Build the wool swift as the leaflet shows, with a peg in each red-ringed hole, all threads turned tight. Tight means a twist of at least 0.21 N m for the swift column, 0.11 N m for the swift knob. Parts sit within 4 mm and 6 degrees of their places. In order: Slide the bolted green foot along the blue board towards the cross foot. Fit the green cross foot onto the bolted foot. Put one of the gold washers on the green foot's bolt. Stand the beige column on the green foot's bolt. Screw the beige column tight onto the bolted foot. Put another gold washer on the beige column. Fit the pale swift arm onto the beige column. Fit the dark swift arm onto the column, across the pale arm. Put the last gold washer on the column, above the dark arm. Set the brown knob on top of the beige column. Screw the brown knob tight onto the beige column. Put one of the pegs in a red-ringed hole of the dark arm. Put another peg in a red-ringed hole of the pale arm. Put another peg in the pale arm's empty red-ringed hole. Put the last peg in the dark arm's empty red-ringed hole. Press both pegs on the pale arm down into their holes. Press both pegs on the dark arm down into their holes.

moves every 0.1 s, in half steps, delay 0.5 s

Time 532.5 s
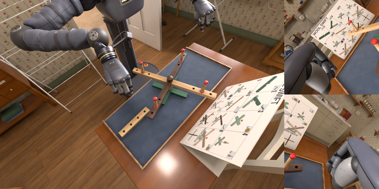C558 R477598315515593467543463418000t521543581i518544623m506543575r490540566l478538560e379560364 L568607409518594470477533591000t521456580i517453624m506456575r490460567l478461560e586574520

hold
hold
hold
hold
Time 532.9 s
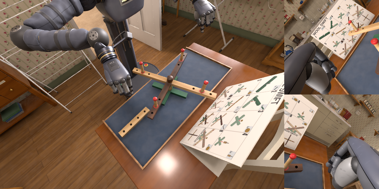C558 R477598315515593467543463418000t521543581i518544623m506543575r490540566l478538560e379560364 L568607409518594470477533591000t521456580i517453624m506456575r490460567l478461560e586574520

done
